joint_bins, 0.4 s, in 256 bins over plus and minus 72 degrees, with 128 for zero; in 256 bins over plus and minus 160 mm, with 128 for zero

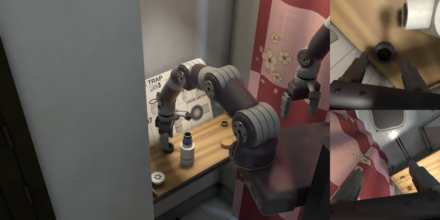R joints -29 0 22 132 0 25 29, 272 -71 332, 0 0 -100, 0 100 0, 94. L joints 18 72 23 50 0 35 47, 527 344 66, 0 0 -100, -91 42 0, 68. Torso joints 871. Base. Camera -700 585 1182, 78 -15 -61, -21 -98 -2

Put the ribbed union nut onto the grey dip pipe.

128 128 128 128 128 128 128 255 127 138 125 120 128 129 129 184 128 128 128 128
